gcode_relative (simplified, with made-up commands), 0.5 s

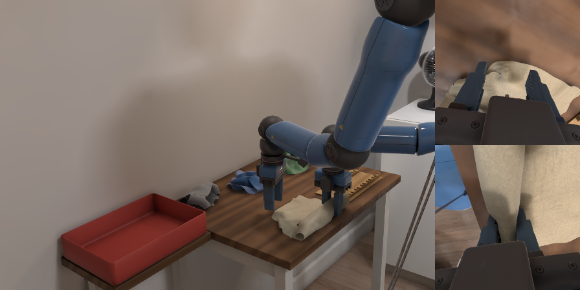R 389 -52 16, 0 0 -100, 100 8 0, 25. L 517 60 48, 0 0 -100, 31 -95 0, 57. Base. Camera -336 1121 702, 67 -66 -33, -71 -70 -5

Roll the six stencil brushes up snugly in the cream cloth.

T1 G91 G1 X0.0 Y0.0 Z0.0 A0.0 B0.0 C0.0 S23.5
T2 G91 G1 X4.4 Y-9.4 Z-11.6 A0.0 B0.0 C-1.3 S52.1
